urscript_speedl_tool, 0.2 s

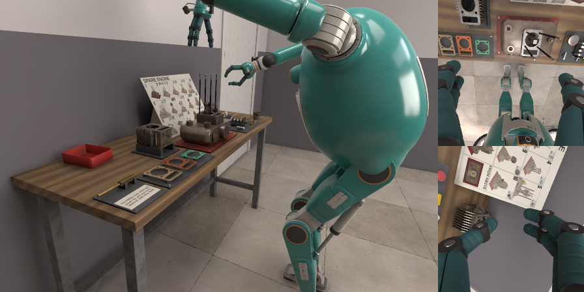R 61 132 1508, -88 45 14, -47 -86 -19, 34, tips 0 -27 146, 12 25 146, -12 25 146. L -66 -35 1093, 0 100 0, 42 0 91, 126, tips 0 75 145, 12 -74 147, -12 -74 147. Base. Camera 1063, 1 33 94, 100 -4 0

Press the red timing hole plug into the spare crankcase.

speedl(in_tool([-0.077, -0.348, 0.145, 1.05, -0.62, 0.75]), a=5) # right
rq_move(184) # right
set_thumb([0.000, 0.000, 0.000]) # right
set_index([0.000, 0.000, 0.000]) # right
set_middle([0.000, 0.000, 0.000]) # right
speedl(in_tool([0.000, 0.000, 0.000, 0.00, 0.00, 0.00]), a=5) # left
rq_move(0) # left
set_thumb([0.000, 0.000, 0.000]) # left
set_index([0.000, 0.000, 0.000]) # left
set_middle([0.000, 0.000, 0.000]) # left
set_base([0.000, 0.000, 0.00])
